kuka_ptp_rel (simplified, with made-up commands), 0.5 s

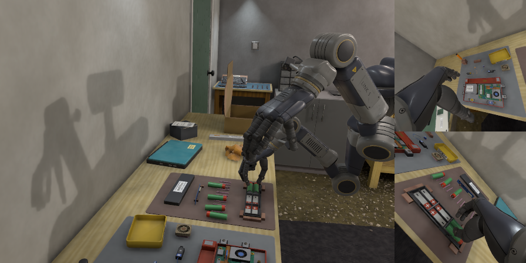R joints 83 14 -51 121 19 -92 -7, 390 -377 54, -1 0 -100, 96 -27 -1, 24, tips 15 28 124, 24 68 126, 6 67 126, -10 41 65, -22 39 59. L joints -54 86 38 69 -60 -98 0, 568 -35 327, 0 0 -100, -100 0 0, 96, tips 15 12 123, 21 -106 124, 4 -106 125, -13 -107 122, -28 -104 102. Torso joints 586. Base. Camera 939 497 572, -34 -89 -32, -94 35 2

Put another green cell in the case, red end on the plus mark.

R: PTP_REL {A1 -10.83, A2 22.39, A3 2.63, A4 -25.73, A5 33.29, A6 3.69, A7 -28.50}
R: GRIP(22.4)
R: SET_index({index_x -0.7, index_y -1.3, index_z -0.9})
L: PTP_REL {A1 0.00, A2 -0.06, A3 0.02, A4 0.19, A5 0.03, A6 -0.03, A7 -0.12}
